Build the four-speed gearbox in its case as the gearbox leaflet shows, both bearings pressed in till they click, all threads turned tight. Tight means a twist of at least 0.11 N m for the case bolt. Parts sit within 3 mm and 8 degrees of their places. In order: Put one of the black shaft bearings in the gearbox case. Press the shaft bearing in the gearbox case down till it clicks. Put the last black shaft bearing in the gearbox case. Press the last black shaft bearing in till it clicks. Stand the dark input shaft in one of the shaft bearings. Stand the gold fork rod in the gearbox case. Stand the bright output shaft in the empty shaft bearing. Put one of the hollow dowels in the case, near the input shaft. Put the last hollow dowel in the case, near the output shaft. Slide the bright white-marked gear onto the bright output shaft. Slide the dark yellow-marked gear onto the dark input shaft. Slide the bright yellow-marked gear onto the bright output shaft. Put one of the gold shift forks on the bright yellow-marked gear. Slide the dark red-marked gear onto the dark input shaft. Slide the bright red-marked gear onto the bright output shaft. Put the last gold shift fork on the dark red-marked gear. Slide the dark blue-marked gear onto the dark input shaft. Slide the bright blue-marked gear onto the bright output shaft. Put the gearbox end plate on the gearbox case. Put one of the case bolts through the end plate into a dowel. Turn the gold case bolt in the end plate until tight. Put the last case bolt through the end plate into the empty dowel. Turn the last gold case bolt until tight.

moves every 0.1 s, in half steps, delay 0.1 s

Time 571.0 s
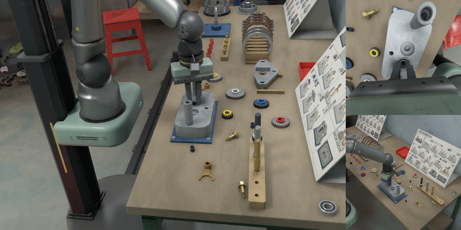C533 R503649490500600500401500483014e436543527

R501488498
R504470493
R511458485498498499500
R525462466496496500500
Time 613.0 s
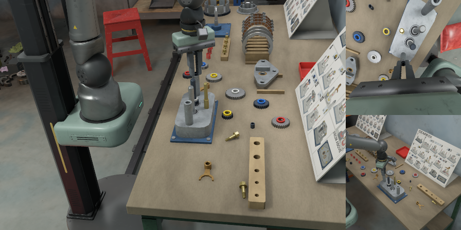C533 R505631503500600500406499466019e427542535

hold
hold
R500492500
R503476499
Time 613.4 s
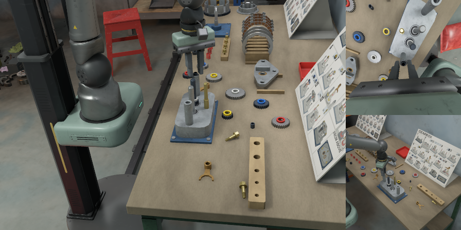C533 R506631503499600500406499466021e427542535

R505470496
R506476494
R509486492
R514494487
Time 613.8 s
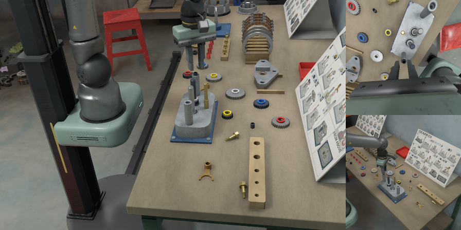C533 R507625502500600500406500466021e427542535

R527506477
R545522462
R560536449500500500507
R564542445
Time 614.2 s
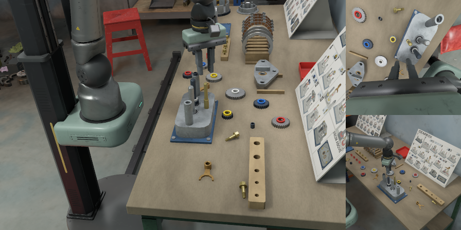C533 R516630494499600500406499466029e437543527

R565546443
R563548444e567526440
R563550444
R563550444
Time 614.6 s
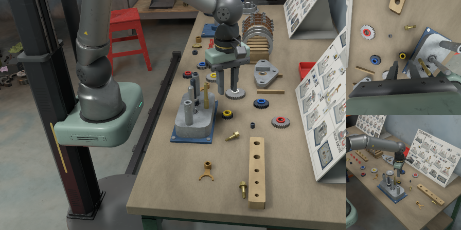C533 R530640481499600500406499466028e453549514

R559546451
R547538458
R536528470
R523518481
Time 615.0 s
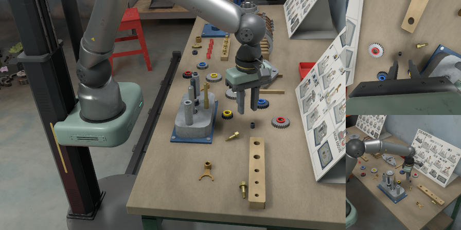C533 R541649472499600500406499466028e464556506

R510508490
hold
R502502501
hold
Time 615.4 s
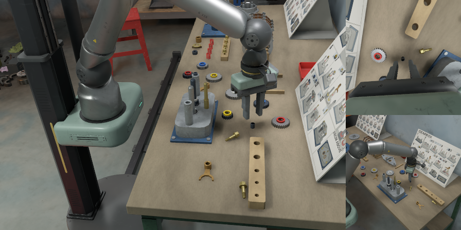C533 R542650471499600500406499466028e466557505

hold
R500520500
R502540501
R502538501
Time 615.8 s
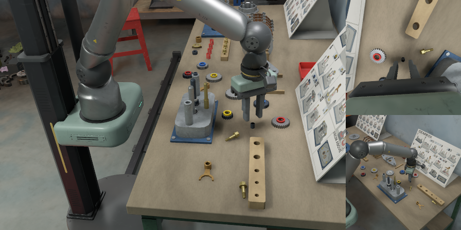C533 R543655471499600500406499466028e467559504

R502524501
R500512500
hold
hold
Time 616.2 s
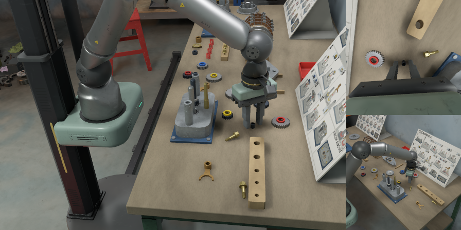C533 R543658471499600500406499466028e468559503

R500500500501500498471
hold
R500500500500500500500
hold
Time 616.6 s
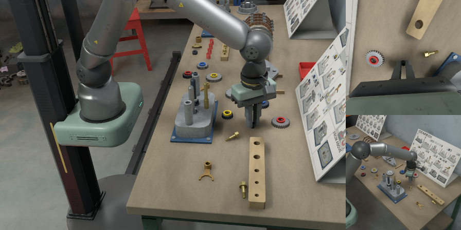C533 R543658471500600500406500466011e468559503

hold
hold
R498482499
R492466498
R476456498
